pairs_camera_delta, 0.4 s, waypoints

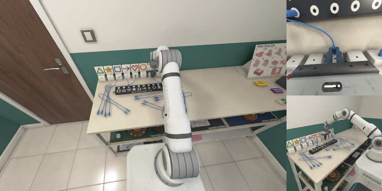R 87 -188 998, -1 53 85, -99 10 -8, 10. Base. Camera 687, 0 -65 -76

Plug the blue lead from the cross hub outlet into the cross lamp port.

position x=-2 y=-13 z=+12 grip=-10 | base forward=+0 left=+0 turn_left=+0.0
